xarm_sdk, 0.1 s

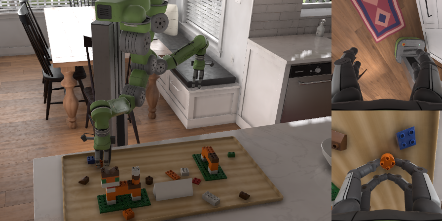R 29 -518 32, 0 1 -100, -18 98 1, 24, tips 19 -18 146, 18 22 146, -18 6 141, -18 -4 141. L 316 397 73, 0 0 -100, 0 -100 0, 126, tips 18 74 147, 18 -74 147, -18 -74 147, -18 74 147. Base. Camera 530 -1779 982, -17 87 -46, 98 20 3
right.set_servo_cartesian([28.9, -518.0, 32.4, 179.7, 0.1, -169.4])
right.set_gripper_position(164)
right.move_thumb(19.0, -18.2, 146.1)
right.move_index(18.4, 22.1, 146.2)
right.move_middle(-18.4, 5.7, 141.2)
right.move_ring(-18.4, -3.6, 141.0)
left.set_servo_cartesian([315.6, 396.7, 72.7, -180.0, 0.0, 0.0])
left.set_gripper_position(850)
left.move_thumb(18.4, 74.0, 146.6)
left.move_index(18.4, -74.1, 146.5)
left.move_middle(-18.4, -74.1, 146.5)
left.move_ring(-18.4, 74.1, 146.5)
base.move(0.0, 0.0, 0.0)

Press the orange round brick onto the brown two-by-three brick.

right.set_servo_cartesian([45.2, -522.5, 50.1, 179.7, 0.0, -170.4])
right.set_gripper_position(63)
right.move_thumb(18.8, 17.4, 125.5)
right.move_index(18.4, -27.6, 113.5)
right.move_middle(-18.4, -27.1, 116.9)
right.move_ring(-18.4, 28.1, 117.2)
